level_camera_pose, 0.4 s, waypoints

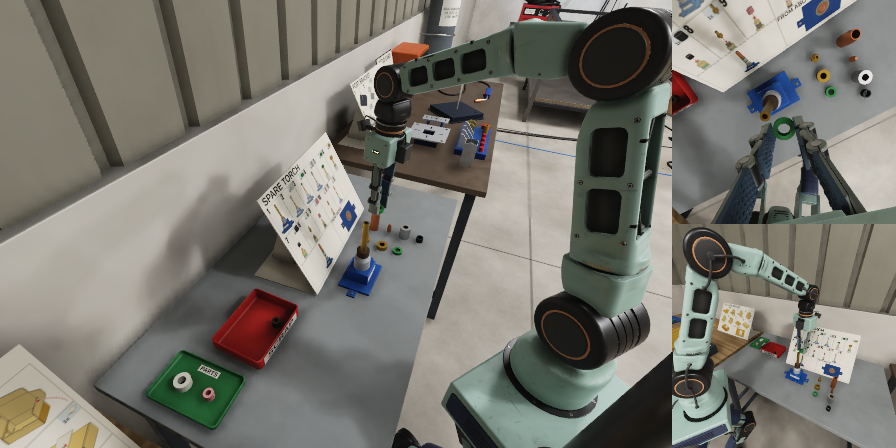R 119 474 687, -1 100 1, 62 0 79, 27. Base. Camera 721, 2 62 78, 100 -3 0
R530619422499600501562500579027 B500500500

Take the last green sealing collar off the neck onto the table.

R551624432499600501562500579022
